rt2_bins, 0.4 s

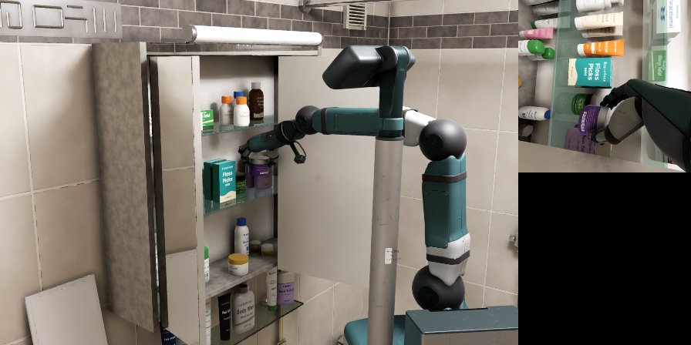R 480 373 325, 71 2 -70, 13 98 16, 51, tips 14 14 124, 21 77 125, 4 81 126. Camera -1052 516 623, 97 -9 -21, -9 -100 0

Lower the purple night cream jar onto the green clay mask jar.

0 132 131 130 128 128 128 160 129 128 128 128 128 128 128 128 128
